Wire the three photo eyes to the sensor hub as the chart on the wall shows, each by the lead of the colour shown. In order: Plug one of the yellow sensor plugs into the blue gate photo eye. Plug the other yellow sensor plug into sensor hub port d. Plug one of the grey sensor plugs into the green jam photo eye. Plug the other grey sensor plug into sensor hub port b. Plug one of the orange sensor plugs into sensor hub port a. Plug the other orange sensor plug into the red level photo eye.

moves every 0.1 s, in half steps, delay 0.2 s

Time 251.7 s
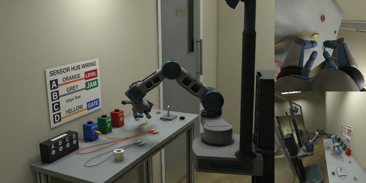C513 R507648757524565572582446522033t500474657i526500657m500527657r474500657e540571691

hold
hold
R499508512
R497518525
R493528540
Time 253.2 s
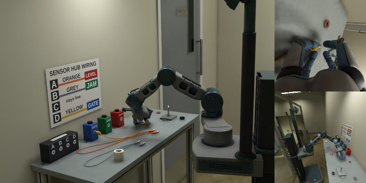C513 R506662770524565572582446521032t500475657i526500657m500527657r475500657e536581699

Rt500503501i495500500m500496500r503500501
hold
R500506500t500504500m500496500r504500500
Rt500504500i495500500m500496500r504500500
Rt500499500i495500500m500496500r499500500
Rm500496500
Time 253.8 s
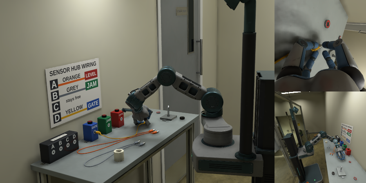C513 R506662770524565572582446521024t500480657i521500657m500522657r479500657e535581699

Ri495500500m500496500
Ri495500500m500496500
Ri495500500m500496500
Ri495500500m500496500
Ri495500500m500496500r498500501
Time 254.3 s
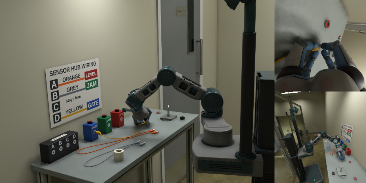C513 R506662770524565572582446521019t500479657i515500657m500517657r479500657e535581699

Ri495500500m500495500
Ri495500500m500495500
Ri494500500m500495500
Ri494500500m500494500
Ri492500499m500493499
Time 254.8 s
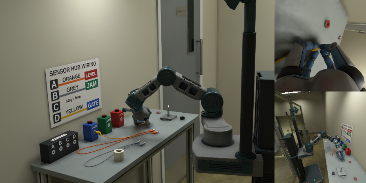C513 R506662770524565572582446521015t500479657i509500658m500513658r479500657e535581699

Rm500491498
Rm500490498
Rt500501500i490500495m500491496r502500500
Rt500506497i482500489m500483490r510500496
Rt500511495i474500484m500475484r518500492
Rt500513494i472500482m500472482r520500490
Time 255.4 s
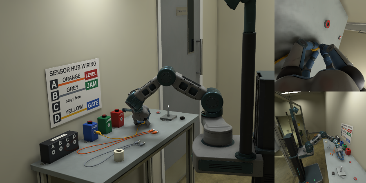C513 R506662770524565572582446521013t500479657i508500661m500512661r479500657e535581699

Rt500508497i479500487m500479488r512500494
Rt500507497
hold
hold
hold
